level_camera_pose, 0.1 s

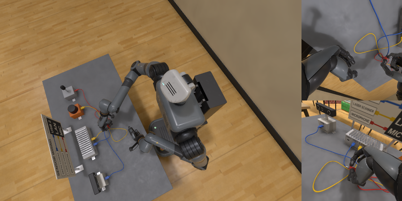R -364 1206 249, 29 93 -22, -80 11 -59, 0, tips 16 33 108, 25 54 110, 6 44 63, -13 42 57. L -196 1185 230, -58 11 80, -2 -99 12, 22, tips 17 -28 123, 25 -66 125, 6 -66 125, -13 -41 66. Base. Camera 1287, -3 93 36, 100 4 0
R409802312529593478420511441000t500500500i500500500m500500500r500500500 L451796308442511580498401512022t500500500i500500500m500500500r500500500 B500500500

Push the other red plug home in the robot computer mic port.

R408800313536587467409526469000t502511495i499490493r500499500
